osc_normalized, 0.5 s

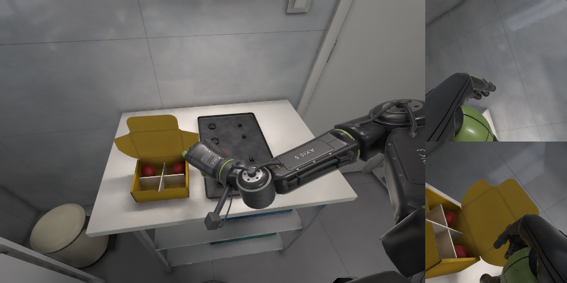R 433 -45 942, 58 10 -81, 59 63 51, 27, tips 15 18 125, 15 76 126, 7 43 74, -10 40 66, -21 39 59. L 272 466 1201, 72 -68 11, -68 -67 31, 96, tips 15 12 123, 21 -106 124, 4 -106 125, -13 -107 122, -28 -104 102. Base. Head -13 46. Camera 99 -17 1375, 68 -16 -72, -23 -97 0

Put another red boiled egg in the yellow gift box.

[0.173, -0.268, -0.019, 0.280, 0.096, -0.489, 0.44, 0.000, 0.000, 0.000, 0.000, 0.000, 0.000, 0.000, 0.000, 0.000, 0.000, 0.000, 0.000, 0.000, 0.000, 0.000, 0.000, 0.000, 0.000, 0.000, 0.000, 0.000, -1.00, 0.000, 0.000, 0.000, 0.000, 0.000, 0.000, 0.000, 0.000, 0.000, 0.000, 0.000, 0.000, 0.000, 0.000, 0.000, 0.000, 0.000, 0.000, 0.000, 0.000]
